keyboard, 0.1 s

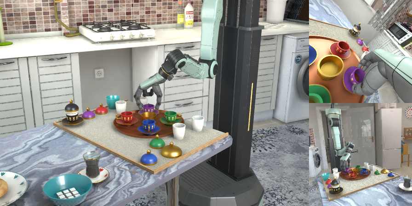R -28 608 1699, -2 100 5, -98 -3 21, 57, tips 19 18 149, 31 94 150, 8 94 150, -13 49 77. Base. Camera 671, 0 33 94, 100 0 0

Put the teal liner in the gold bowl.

> a1 r9 index 0 1 0
